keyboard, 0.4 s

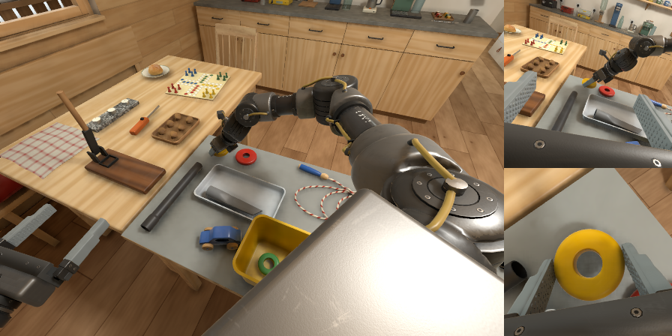R -130 588 635, -40 82 41, 71 0 70, 74. L -319 342 184, 26 7 96, 97 -3 -26, 110. Base. Camera 640, 0 74 67, 100 0 0

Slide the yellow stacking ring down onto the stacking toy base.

R> d4 r86 s21 x8
